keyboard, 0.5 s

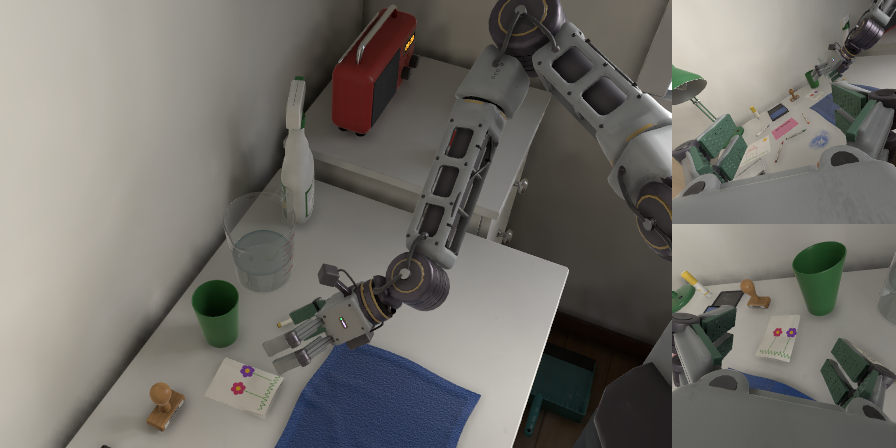R -60 929 591, -83 55 -9, 27 53 81, 112. L 168 761 144, -72 12 68, 69 16 70, 112. Camera 1013, 1 74 67, 100 -2 0

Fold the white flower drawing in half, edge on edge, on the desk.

R> d29 r20 s23 i17 l6
